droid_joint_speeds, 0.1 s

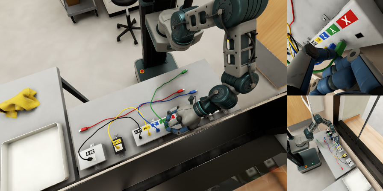R joints 0 -6 37 107 50 25 -27, 617 -200 89, 8 -69 -72, 99 11 0, 4, tips 0 -12 156, -17 0 122, 0 10 158, 23 0 93. Torso joints 518. Base. Camera 691 -316 717, -38 7 -92, 27 96 -4

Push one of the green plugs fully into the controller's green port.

[0.00, 0.00, 0.06, -0.01, -0.02, -0.03, 0.04, 1.00, 0.000, 0.000, 0.000, 0.000, 0.000, 0.000, 0.000, 0.000, 0.000, 0.000, 0.000, 0.000, 0.000, 0.000, 0.000, 0.00]
